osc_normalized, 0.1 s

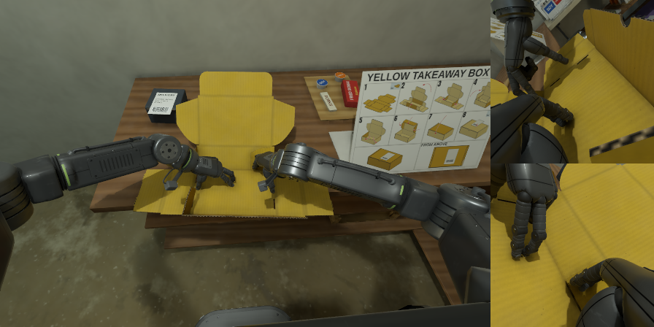R 490 -89 851, 0 -1 -100, 92 38 0, 81, tips 13 -10 103, 20 86 105, 5 88 106, -8 34 56, -18 33 50. L 487 55 832, 1 -4 -100, -7 100 -4, 81, tips 13 11 103, 20 -89 104, 5 -90 105, -8 -33 56, -17 -32 51. Base. Head -5 53. Camera 121 -5 1419, 60 -5 -80, -8 -100 0

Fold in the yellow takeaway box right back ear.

[0.000, 0.000, 0.000, 0.000, 0.000, 0.000, -1.00, 0.000, 0.000, 0.000, 0.000, 0.000, 0.000, 0.000, 0.000, 0.000, 0.000, 0.000, 0.000, 0.000, 0.000, 0.000, 0.000, 0.000, 0.000, 0.000, 0.000, 0.000, -0.82, 0.000, 0.000, 0.000, 0.000, 0.000, 0.000, 0.000, 0.000, 0.000, 0.000, 0.000, 0.000, 0.000, 0.000, 0.000, 0.000, 0.000, 0.000, 0.000, 0.000]
